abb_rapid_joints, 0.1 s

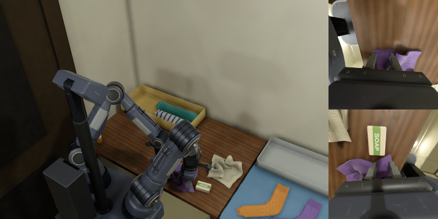R joints 13 17 3 132 -39 34 -86, 318 -262 37, -1 0 -100, -94 -34 0, 38. L joints -39 52 12 106 -34 44 -22, 320 -94 29, 0 0 -100, 99 -14 0, 38. Torso joints 493. Base. Camera -607 -828 1376, 62 47 -63, 57 -82 -5
T_ROB_R: MoveAbsJ [12.7,17.3,3.4,131.8,-39.2,34.2,-85.7], vmax, fine, tool0;
T_ROB_R: g_MoveTo 38.0;
T_ROB_L: MoveAbsJ [-38.8,51.8,11.7,105.6,-33.5,44.0,-22.3], vmax, fine, tool0;
T_ROB_L: g_MoveTo 38.0;
Set_torso [493.0];
Set_base [0.0,0.0,0.0];

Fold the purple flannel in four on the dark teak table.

T_ROB_R: MoveAbsJ [12.8,17.5,3.4,131.8,-39.4,34.0,-86.2], vmax, fine, tool0;
T_ROB_L: MoveAbsJ [-38.9,51.9,11.7,105.7,-33.6,43.8,-22.2], vmax, fine, tool0;
